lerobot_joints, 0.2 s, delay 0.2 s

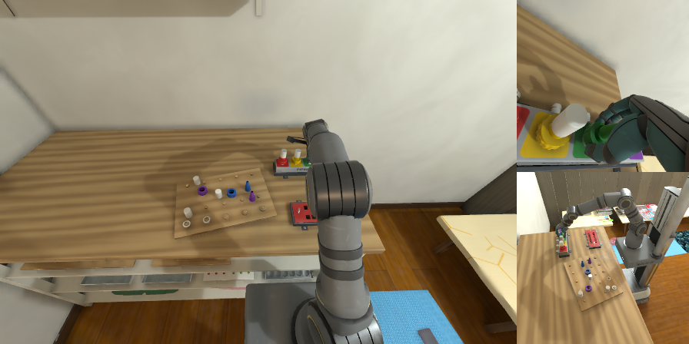R joints -16 28 -26 87 -7 35 34, 596 -70 68, -1 2 -100, 84 -54 -2, 27, tips 13 20 104, 20 58 105, 5 59 104. Torso joints 450. Base. Camera 20 157 583, 70 -2 -72, -3 -100 0
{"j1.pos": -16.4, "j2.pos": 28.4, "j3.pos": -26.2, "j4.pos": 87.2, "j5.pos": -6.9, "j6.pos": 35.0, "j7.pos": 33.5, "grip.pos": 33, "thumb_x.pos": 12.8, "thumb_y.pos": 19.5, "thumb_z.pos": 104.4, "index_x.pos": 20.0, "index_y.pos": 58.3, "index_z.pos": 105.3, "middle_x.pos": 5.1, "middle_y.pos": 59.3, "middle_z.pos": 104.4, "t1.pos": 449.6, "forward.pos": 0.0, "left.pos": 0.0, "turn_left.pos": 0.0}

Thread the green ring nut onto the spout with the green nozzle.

{"j1.pos": -23.8, "j2.pos": 52.3, "j3.pos": -41.7, "j4.pos": 55.5, "j5.pos": -5.0, "j6.pos": 77.0, "j7.pos": 85.7, "grip.pos": 14, "thumb_x.pos": 14.5, "thumb_y.pos": 39.1, "thumb_z.pos": 99.4, "index_x.pos": 18.9, "index_y.pos": 48.0, "index_z.pos": 102.7, "middle_x.pos": 4.7, "middle_y.pos": 49.9, "middle_z.pos": 102.1, "t1.pos": 449.3, "forward.pos": 0.0, "left.pos": -0.1, "turn_left.pos": 0.0}
